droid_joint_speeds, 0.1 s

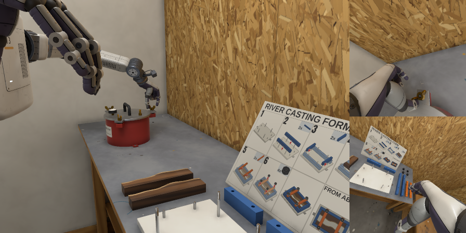R joints -37 71 81 123 89 -98 14, 343 -481 411, 0 0 -100, 100 0 0, 96, tips 15 -12 123, 21 106 124, 4 106 125, -13 107 122, -28 104 102. L joints 81 83 -99 88 54 -54 69, 515 621 156, 0 -1 -100, -68 -74 0, 41, tips 17 -6 124, 15 -81 125, 6 -43 74, -10 -40 66, -22 -39 60. Torso joints 759. Camera 457 -822 450, 11 96 -24, 99 -12 -2

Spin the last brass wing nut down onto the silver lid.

[-0.01, -0.02, -0.02, 0.00, -0.02, 0.03, -0.02, 0.00, 0.000, 0.000, 0.000, 0.000, 0.000, 0.000, 0.000, 0.000, 0.000, 0.000, 0.000, 0.000, 0.000, 0.000, 0.000, 0.53, -0.27, -0.63, -0.31, 0.15, 0.11, 0.00, 0.72, -0.008, -0.012, -0.005, 0.000, 0.000, 0.000, 0.000, 0.000, 0.000, 0.000, 0.000, 0.000, 0.000, 0.000, 0.000, 0.009]
